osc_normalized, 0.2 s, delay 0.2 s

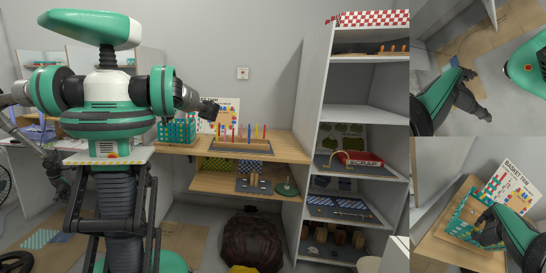R 540 -121 946, 7 0 -100, 96 -29 6, 6, tips 15 32 124, 16 60 125, 7 45 63, -10 42 57, -22 41 51. L 146 365 639, -50 1 -87, -87 0 50, 96, tips 15 12 123, 21 -106 124, 4 -106 125, -13 -107 122, -28 -104 102. Base. Camera -808 -331 1281, 95 -3 -30, -3 -100 0

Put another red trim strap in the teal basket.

[0.002, -0.007, 0.076, 0.000, 0.000, 0.000, 0.86, -0.001, -0.007, 0.000, 0.000, 0.000, 0.000, -0.006, -0.004, 0.029, 0.000, 0.003, 0.008, -0.001, 0.000, 0.010, 0.000, 0.000, 0.000, 0.000, 0.000, 0.000, -1.00, 0.000, 0.000, 0.000, 0.000, 0.000, 0.000, 0.000, 0.000, 0.000, 0.000, 0.000, 0.000, 0.000, 0.000, 0.000, 0.000, 0.000, 0.000]
